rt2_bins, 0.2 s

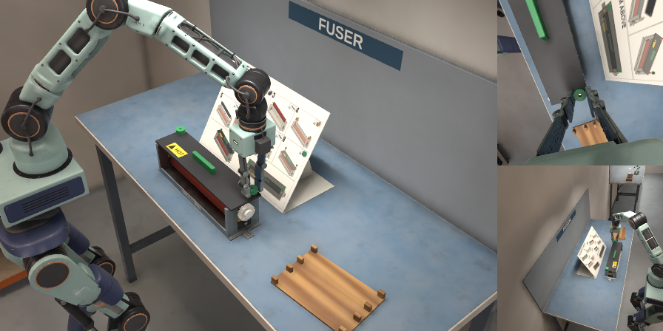R 420 -391 134, -1 1 -100, 100 0 -1, 26. Base. Camera -201 -1255 1013, 46 65 -61, 81 -59 -2

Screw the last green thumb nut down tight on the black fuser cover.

0 126 130 128 128 128 128 222 128 128 128
